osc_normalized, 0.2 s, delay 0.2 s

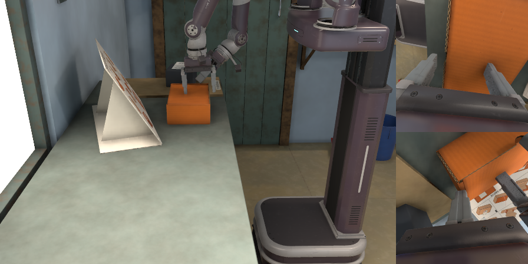R 482 -63 91, 68 30 -67, 1 91 41, 0. L 484 54 89, -6 0 -100, 100 -1 -6, 94. Base. Camera 496 1470 574, 0 -91 -42, -100 1 -1

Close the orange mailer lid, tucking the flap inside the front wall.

[-0.007, -0.088, 0.116, -0.113, -0.082, 0.048, 0.45, 0.021, 0.024, 0.116, -0.008, -0.002, -0.001, -0.91, 0.000, 0.000, 0.000]
